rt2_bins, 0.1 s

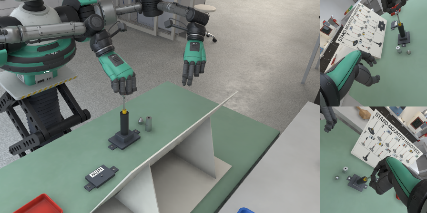R 502 11 188, -2 6 -100, 100 1 -2, 0, tips 18 38 106, 19 52 108, 6 44 74, -10 40 66, -22 39 60. L 565 263 173, 1 -1 -100, -58 82 -2, 38, tips 15 -20 124, 24 -73 125, 6 -73 125, -9 -40 66, -21 -39 60. Base. Camera 1066 -528 656, -51 66 -55, 76 64 6

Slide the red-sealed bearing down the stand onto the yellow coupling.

0 128 128 126 128 128 128 255 128 128 128 128 128 128 128 128 128 128 128 128 128 128 128 128 128 128 128 128 128 155 128 128 128 128 128 128 128 128 128 128 128 128 128 128 128 128 128 128
